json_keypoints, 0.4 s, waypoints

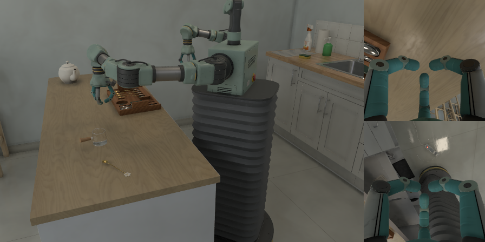R 450 -408 1085, -1 0 -100, -100 0 1, 17, tips 0 -16 133, 14 8 133, -15 8 132. L 566 350 1072, 2 2 -100, -36 93 1, 21, tips 0 18 133, 16 -9 133, -16 -9 133. Base. Camera -385 1449 1598, 39 -82 -41, -91 -43 -1
{"right": {"points": [450.6, -407.2, 1204.7, 468.2, -407.5, 1084.5, 431.5, -407.6, 1084.8], "thumb": [0.0, -16.0, 132.8], "index": [14.4, 8.1, 132.9], "middle": [-14.5, 8.0, 132.4]}, "left": {"points": [564.2, 347.8, 1192.4, 559.1, 368.9, 1072.6, 573.8, 331.0, 1072.2], "thumb": [0.0, 18.3, 132.9], "index": [15.6, -9.2, 133.1], "middle": [-16.1, -9.3, 133.2]}, "base": [0.0, 0.0, 0.000]}

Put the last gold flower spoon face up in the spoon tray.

{"right": {"points": [450.3, -407.0, 1204.8, 468.3, -407.3, 1084.7, 431.2, -407.4, 1084.9], "thumb": [0.0, -15.9, 132.8], "index": [14.2, 8.1, 132.6], "middle": [-13.9, 8.0, 132.7]}, "left": {"points": [478.6, 490.2, 1192.0, 476.7, 511.4, 1072.2, 481.9, 470.9, 1071.9], "thumb": [0.0, 18.4, 132.9], "index": [15.7, -9.3, 133.0], "middle": [-16.3, -9.3, 133.1]}, "base": [0.1, 0.1, 0.000]}
